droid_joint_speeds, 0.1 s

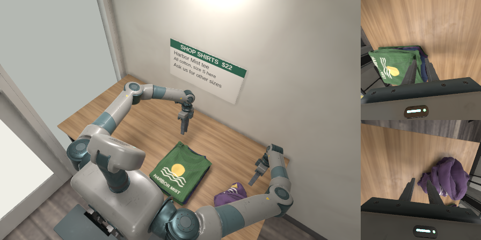R joints 74 40 -93 58 -84 91 -65, 632 -405 98, -36 5 -93, -92 12 36, 40. L joints 86 21 -106 66 -68 79 -47, 657 119 161, -30 -14 -94, 95 1 -31, 28. Torso joints 885. Base. Camera -66 -299 1319, 53 33 -78, 57 -82 4

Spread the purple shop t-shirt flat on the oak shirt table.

[0.00, 0.00, 0.00, 0.00, 0.00, 0.00, 0.00, 0.69, 0.00, 0.00, 0.00, 0.00, 0.00, 0.00, 0.00, 0.78, 0.000, 0.000, 0.000, 0.00]
